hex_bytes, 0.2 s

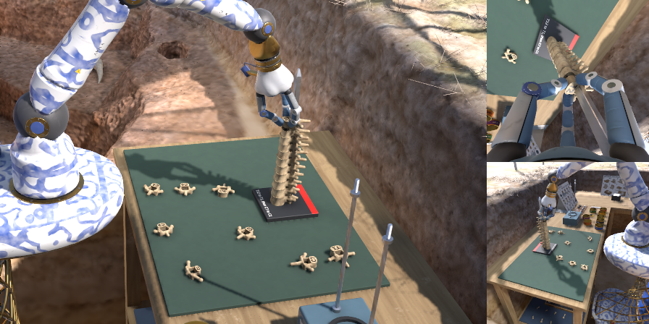R 148 854 1616, 31 95 8, 92 -32 24, 21, tips 0 -9 145, 20 11 146, -20 11 146. Base. Camera 1110, 3 52 86, 100 -6 0

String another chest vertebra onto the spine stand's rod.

8077E783E800800800F5C800800800800800800800800800800800800
